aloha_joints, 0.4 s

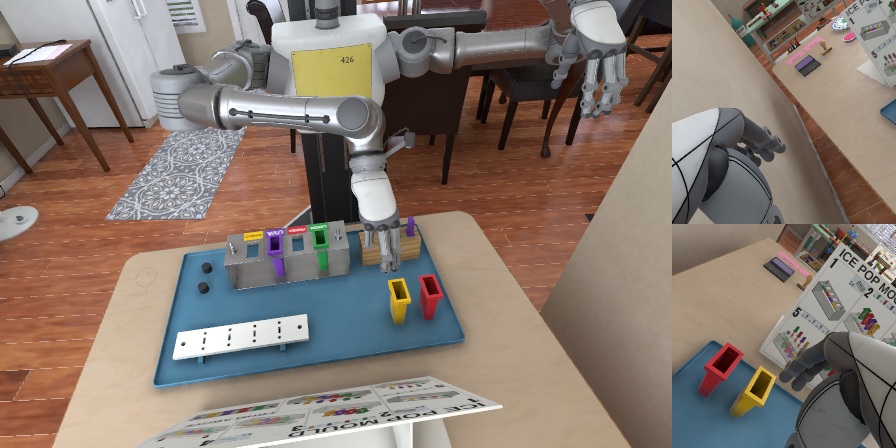R joints 97 36 -77 86 -113 77 -107, 667 25 886, -2 0 -100, 100 1 -2, 90, tips 10 -3 134, 26 103 136, 7 104 136, -11 43 71. L joints 51 85 -7 122 86 -99 47, 539 406 1086, 0 0 -100, -100 0 0, 104, tips 9 10 133, 25 -112 135, 7 -113 135, -11 -113 131. Torso joints 542. Base. Camera 1146 -93 1403, -73 5 -68, 12 99 -6
[0.897, 1.484, -0.129, 2.137, 1.503, -1.726, 0.825, 1.00, 0.009, 0.010, 0.133, 0.025, -0.112, 0.135, 0.007, -0.113, 0.135, -0.011, -0.113, 0.131, 1.688, 0.634, -1.351, 1.497, -1.967, 1.337, -1.872, 0.87, 0.010, -0.003, 0.134, 0.026, 0.103, 0.136, 0.007, 0.104, 0.136, -0.011, 0.043, 0.071, 0.542, 0.000, 0.000, 0.000]

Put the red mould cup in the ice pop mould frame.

[0.898, 1.484, -0.128, 2.137, 1.504, -1.726, 0.826, 1.00, 0.009, 0.010, 0.133, 0.025, -0.112, 0.135, 0.007, -0.113, 0.135, -0.011, -0.113, 0.131, 1.700, 0.402, -1.352, 1.131, -1.983, 1.266, -1.993, 0.87, 0.010, -0.002, 0.134, 0.026, 0.104, 0.136, 0.007, 0.104, 0.136, -0.011, 0.043, 0.071, 0.542, 0.000, 0.000, 0.000]
